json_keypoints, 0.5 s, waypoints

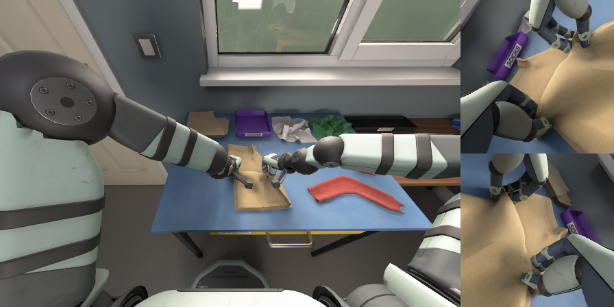R 461 -143 836, 0 0 -100, 89 46 0, 4, tips 14 30 105, 18 47 106, 4 46 106, -11 41 103. L 456 -19 836, 0 -2 -100, -94 34 -1, 3, tips 14 -32 104, 13 -49 105, 3 -47 105, -11 -43 102. Base. Head 0 49. Camera 130 -1 1329, 66 0 -75, 0 -100 0
{"right": {"points": [461.2, -142.7, 956.2, 450.9, -148.2, 836.2, 471.8, -137.3, 836.2], "thumb": [14.1, 30.3, 104.5], "index": [18.3, 47.0, 106.0], "middle": [4.4, 46.1, 105.6], "ring": [-11.0, 41.5, 102.9]}, "left": {"points": [455.4, -17.6, 955.8, 444.8, -15.5, 835.7, 466.8, -23.5, 835.9], "thumb": [14.2, -32.4, 104.1], "index": [13.5, -49.3, 105.0], "middle": [2.8, -47.4, 104.9], "ring": [-10.7, -43.5, 102.4]}, "base": [0.0, 0.0, 0.000], "head": [0.001, 0.849]}

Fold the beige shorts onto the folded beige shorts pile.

{"right": {"points": [462.4, -144.6, 970.2, 452.5, -149.4, 850.2, 470.2, -140.1, 850.1], "thumb": [17.1, 60.9, 88.2], "index": [15.9, 26.3, 96.0], "middle": [4.2, 36.8, 100.7], "ring": [-10.1, 39.8, 102.1]}, "left": {"points": [457.7, -16.3, 971.8, 448.4, -14.1, 851.7, 467.2, -20.9, 851.8], "thumb": [17.1, -61.3, 89.1], "index": [16.4, -31.4, 97.6], "middle": [3.7, -40.2, 101.6], "ring": [-10.6, -43.4, 102.0]}, "base": [0.0, -0.1, 0.000]}
